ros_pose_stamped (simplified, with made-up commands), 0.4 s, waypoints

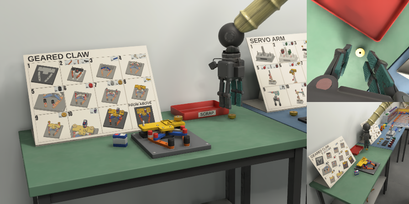R 766 -405 823, 0 0 -100, -26 -96 0, 41. Base. Camera 55 869 1188, 62 -74 -24, -77 -63 -4
pose: {position: {x: 0.7661, y: -0.4049, z: 0.8234}, orientation: {x: -0.991, y: 0.134, z: 0.000, w: 0.001}}
gripper: {position: 0.0409}
base: {forward: 0.0000, left: 0.0000, turn_left: 0.000}

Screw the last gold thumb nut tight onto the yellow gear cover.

pose: {position: {x: 0.7646, y: -0.4112, z: 0.8121}, orientation: {x: -0.996, y: 0.094, z: -0.001, w: -0.002}}
